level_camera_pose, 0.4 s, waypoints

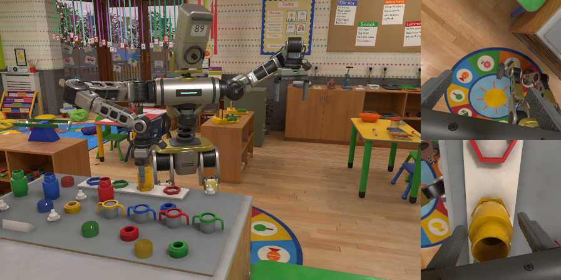R -262 495 1239, 0 100 0, 0 0 -100, 78. L 329 201 1356, 0 100 0, -98 0 -21, 110. Base. Camera 571, 0 27 96, 100 0 0
R435624560500600500500500400078 L582550589500600500402500479110 B500500500

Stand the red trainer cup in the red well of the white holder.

R433612558500600500498500400078
